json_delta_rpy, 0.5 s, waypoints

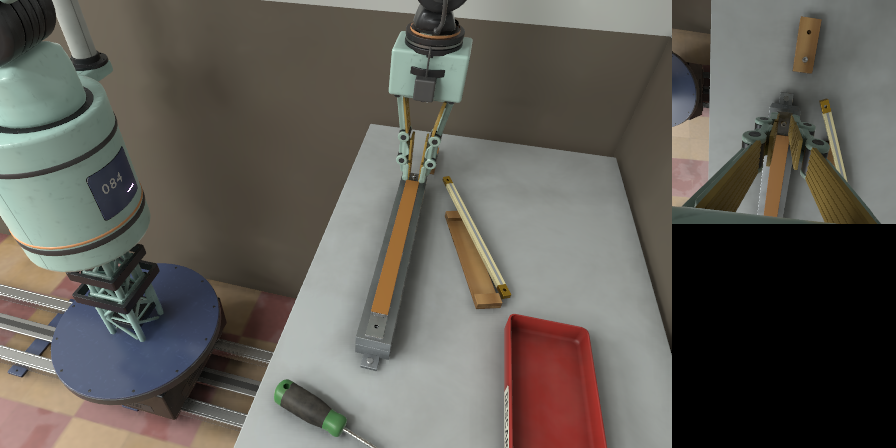R 767 98 71, 0 0 -100, 100 0 0, 18. Camera 815 -641 600, -20 70 -68, 96 27 -1

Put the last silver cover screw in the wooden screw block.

{"arm": {"position": {"x": -0.3, "y": 0.0, "z": -1.6}, "rotation": {"roll": 0.0, "pitch": -0.1, "yaw": 0.0}, "grip": 0.04}}
